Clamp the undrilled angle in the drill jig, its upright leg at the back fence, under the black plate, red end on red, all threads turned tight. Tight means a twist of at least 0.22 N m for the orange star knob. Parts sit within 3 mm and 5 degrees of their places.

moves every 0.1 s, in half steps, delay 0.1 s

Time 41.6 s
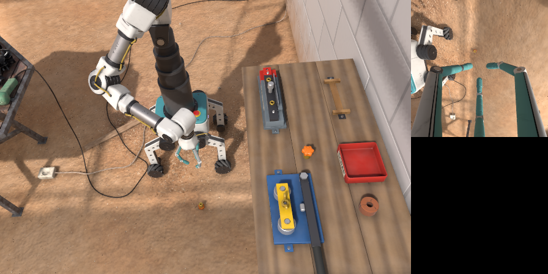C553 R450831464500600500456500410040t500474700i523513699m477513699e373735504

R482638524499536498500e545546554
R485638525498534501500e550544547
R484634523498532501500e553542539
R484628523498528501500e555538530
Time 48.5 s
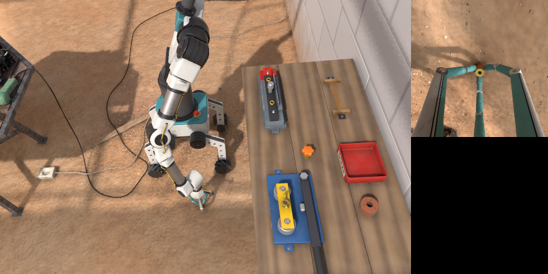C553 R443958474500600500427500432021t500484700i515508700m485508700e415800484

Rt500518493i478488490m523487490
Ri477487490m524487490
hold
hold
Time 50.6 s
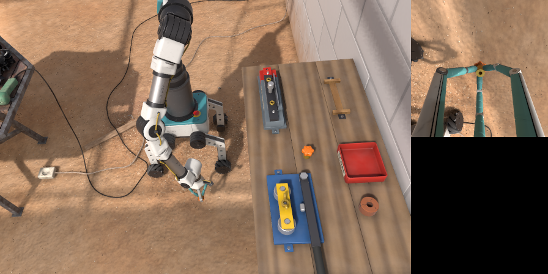C553 R446930474501600500427501432016t500487698i514508699m487507699e413773475

R496444502e498450492
R496444502e499450494
R496440502e498446492
R496438502e498444492
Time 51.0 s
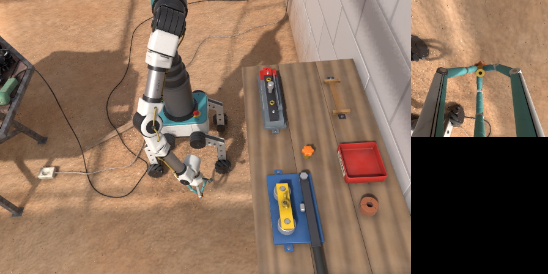C553 R445922474501600500427501432016t500487698i513508699m487507699e412765473

R496440502e499446494
R496440502t500514495i475489490m525490490e501446493
R496440502e501446493
R496440502e501446493
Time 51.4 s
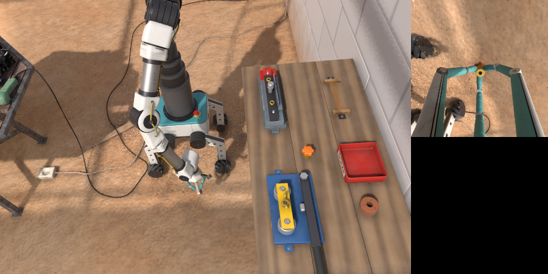C553 R445912474501600500427501432016t500487698i513508699m487507699e411756472

R495442502501500502500e502446495
R495442502e504446494
R495444502e506448495
R496450502e511452499
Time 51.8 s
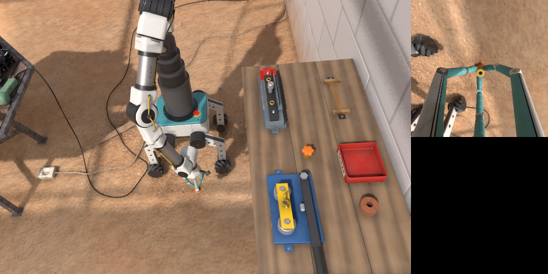C553 R444902474501600500426501432016t500488698i513508699m487508699e411744471

R496460502498500501500e512460503
R496470502e513472500
Rt500513495i475488489m526491489e510486498
hold
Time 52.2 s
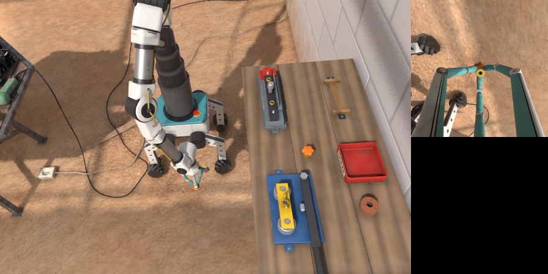C553 R444896474501600500427500432016t500488698i513508699m487508699e413739471

hold
hold
Rt500512496i475489489
Re488506512
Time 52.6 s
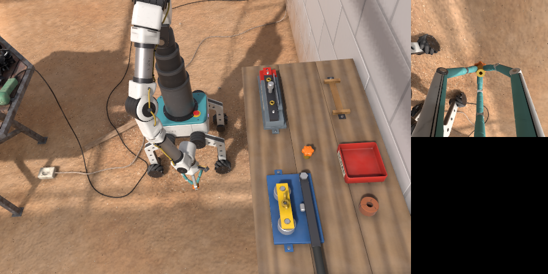C553 R443896474500600500426500432016t500488698i514508699m488508699e413738470

Re474510525
Re464516536
Re463518539
Re465518543
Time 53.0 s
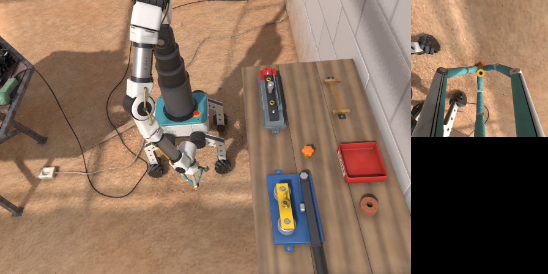C553 R443896474500600500427500432016t500488698i514508699m488508699e410739473

Re466520546
Re470520549
Re473522552
Ri474490489m525489489e477522555
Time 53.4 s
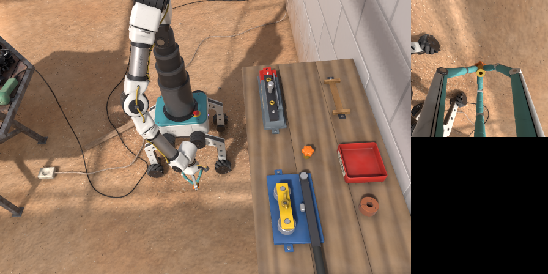C553 R443896474500600500427500432016t500488698i514508699m488508699e403743482

R500492500e477520550
R505480498e478506530
R511462495e475492503
R522434490e465474481
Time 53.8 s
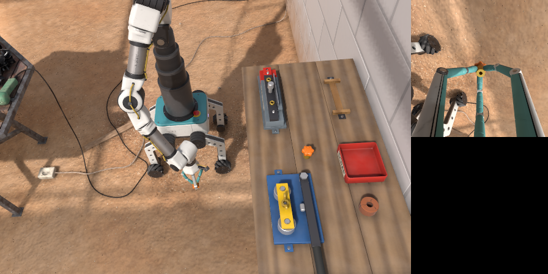C553 R444893474500600500427500432016t500488698i513509699m487508699e398744488

R530410489e458462466
R537388485e454452457
R542374485e457448454
R543366484t501511497i474489489m526491489e461446449
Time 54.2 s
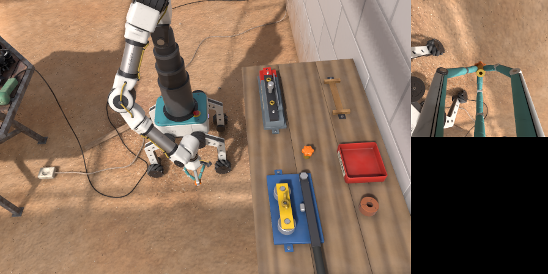C553 R449877471500600499426500432016t500488698i513509699m487508699e390737482

R543362484e468444449
R541360484e472442449
R539358484i473488488m526490489e477442449
R535358486e481440449
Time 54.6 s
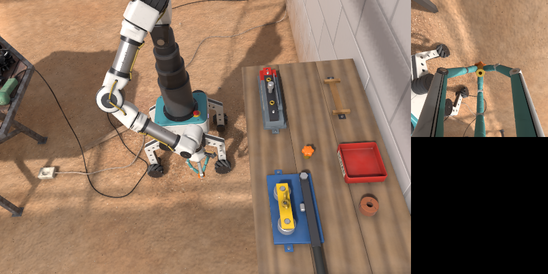C553 R456857469500600499426500432016t500487698i513509699m488509699e386730476

R531358486e484440450
R528358485e486438451
R525358487i474489489m525488489e488438455
R521358488e488436459
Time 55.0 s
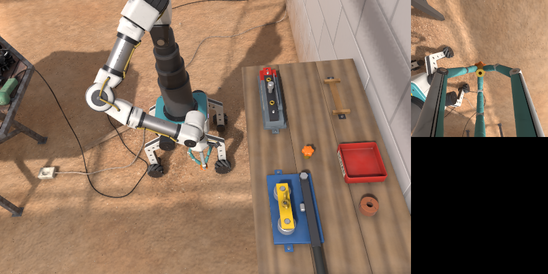C553 R461831466500600499426500432016t500487699i513509698m488509699e381717466

R517356488e487434462
R513356490e487436466
R511356491e481464491
R509356491e477500522
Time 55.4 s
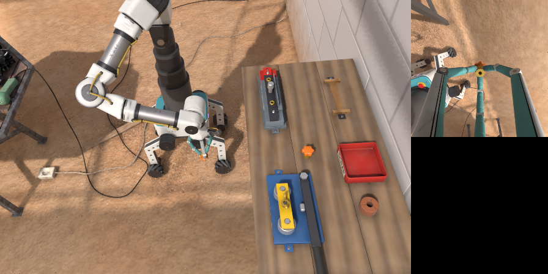C553 R464808464501600499426500432016t500487699i513509698m488509699e379706461

R507356490e476526539
R504354489e488512521
R501354488e499492498
R501356488
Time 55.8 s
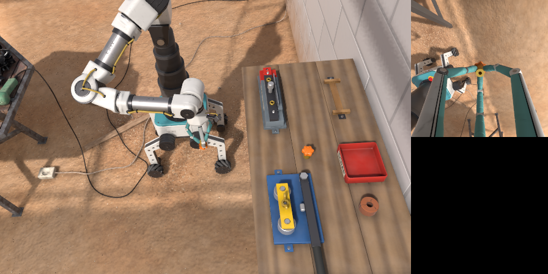C553 R465787462501600500426500432016t500487699i513509698m488509699e375709466

R504356489
R508356490502502499500
R514356487505504496500
R522360486509506491500t501513496m525487489
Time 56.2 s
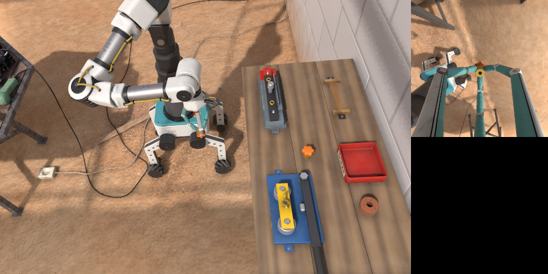C553 R466760460502600500426502433016t500487699i513509698m488509699e377703461

R534364482515510484500e526478466
R550370479519514478500
R566380476521516473500
R585396474522518470500
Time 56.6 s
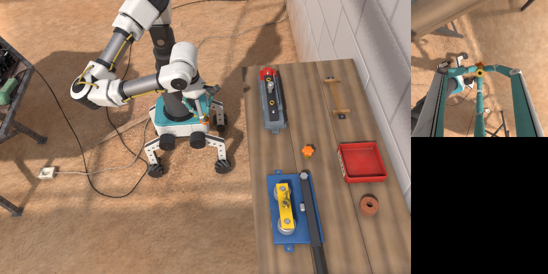C553 R474739457513599510422516439016t500487699i512509698m487508699e383701455

R600416474523518468500
R613436473524520465500
R617454473522520461500t501513495i476488489m526489488
R620472474521520460500
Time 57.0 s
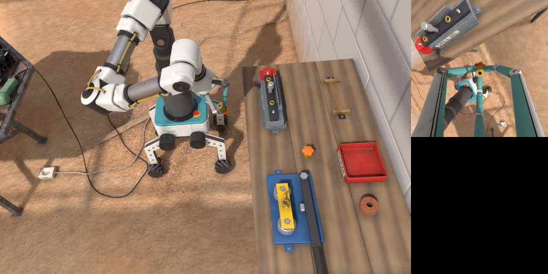C553 R490727454530594519421535449016t500487699i512509698m487508699e390702451

R621486476521520460500
R622496477520522458500
R622502479518522459500
R622504479516522458500
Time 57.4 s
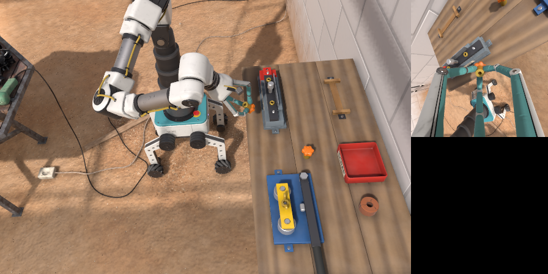C553 R515724450555579526428561466016t500487698i512509698m487508699e400710450

R625506480516522458500t501513496i477487490
R627506479515522456500
R630508480513520457500
R632510481511520457500
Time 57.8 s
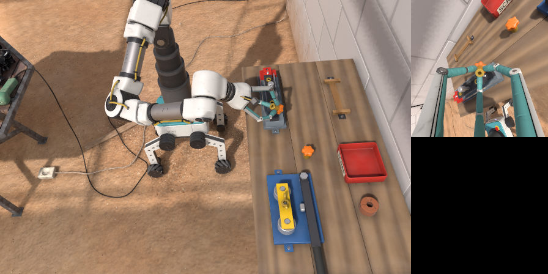C553 R535725446572564526439577479016t500487699i512508698m487508698e405716452

R633518483509520461500
R632530486508518464500
R627544490506516469500
R617560497504512474500
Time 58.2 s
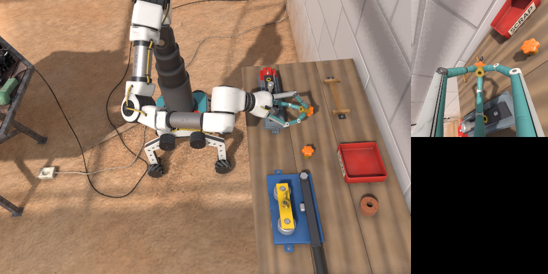C553 R558727443587546521456589490016t500487699i512508698m488508698e416726456

R600570503502508481500
R576572507
R554564508
R535548508499502498500
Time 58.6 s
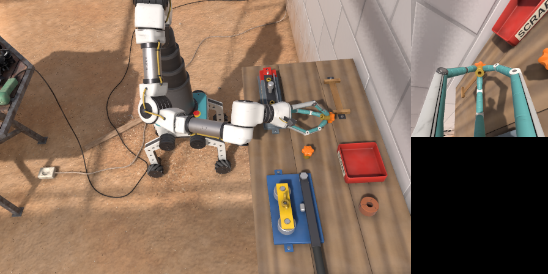C553 R576739443591536518464593493016t500487699i512508698m488508698e429735464

R520532506
hold
R502504504
hold
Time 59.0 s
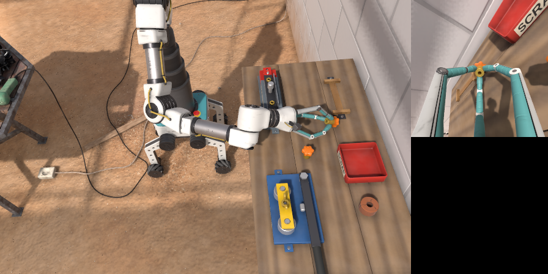C553 R579744444592536517464593494016t500487699i512508698m488508698e432737466

hold
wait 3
R495494502
hold
hold
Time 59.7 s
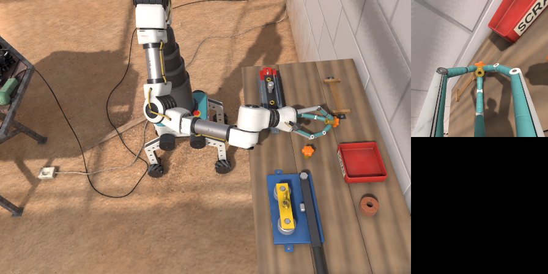C553 R579744444592536517464593494016t500487699i512508698m488508698e431737466

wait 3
R497502503
R497506503
R499510503
R499508503
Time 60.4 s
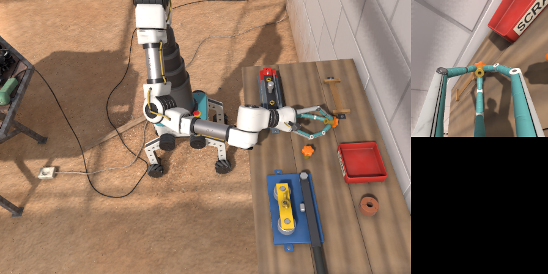C553 R578744444592536517464593493016t500487699i512508698m488508698e431737466

R499506503
R497504503i477487490m525488489
R496504502
hold
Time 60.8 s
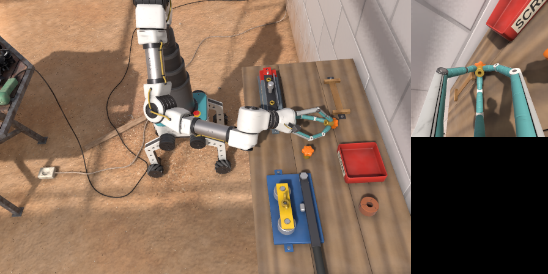C553 R578746444592536517464593494016t500486699i512508698m488508698e431738467

R498502501
R499504503
R499504503
R499496503
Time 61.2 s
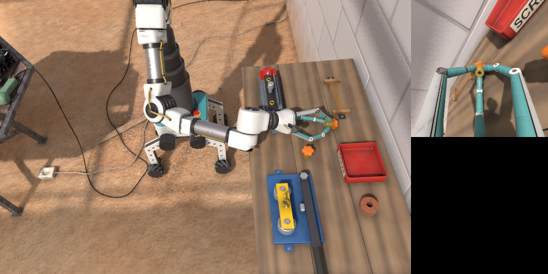C553 R578747444592536517465593494016t500486699i513507698m488507698e431738467

hold
hold
hold
hold
